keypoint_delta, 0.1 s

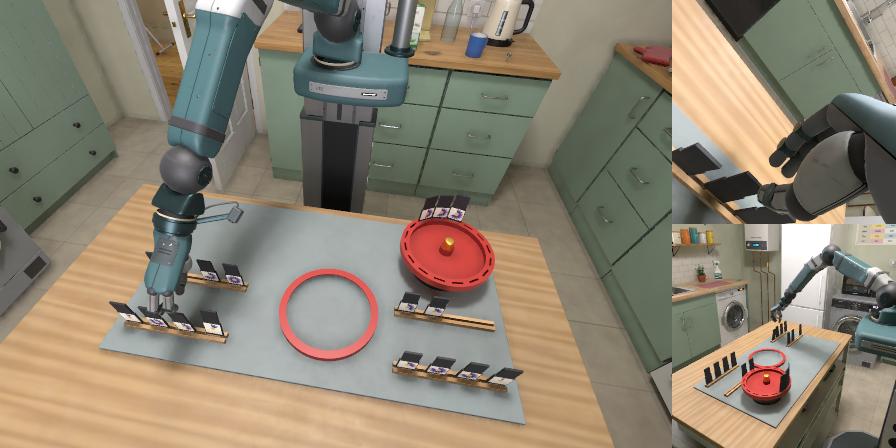R -266 531 315, -20 98 4, -16 0 -99, 18, tips 15 30 124, 21 63 125, 4 64 125. Base. Camera 1479, 3 72 69, 100 -5 0

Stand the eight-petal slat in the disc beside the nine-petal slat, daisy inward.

R492514496498500503497500494t500500500i500500500m500499500 B500500500
